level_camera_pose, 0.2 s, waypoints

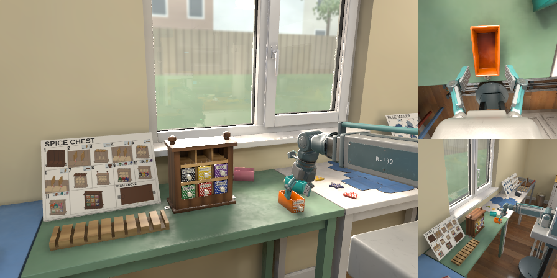R 330 452 1007, -8 97 24, 95 0 30, 72. Base. Camera 1318, 0 23 97, 100 0 0
R583613502492597524595500530072 B500500500

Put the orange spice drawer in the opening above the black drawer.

R583620502
